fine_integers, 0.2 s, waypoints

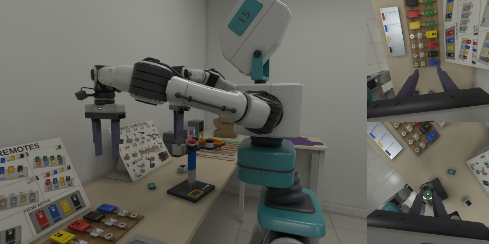R 365 90 254, 0 1 -100, 64 -76 0, 27. L 530 310 237, 0 0 -100, 100 3 0, 60. Base. Camera 13 863 429, 39 -91 -12, -92 -39 0
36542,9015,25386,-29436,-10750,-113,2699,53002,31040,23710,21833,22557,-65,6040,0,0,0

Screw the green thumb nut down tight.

36546,8993,25320,-31084,-3713,36,0,52985,31051,23673,21835,22560,-65,6040,-5,-1,-1
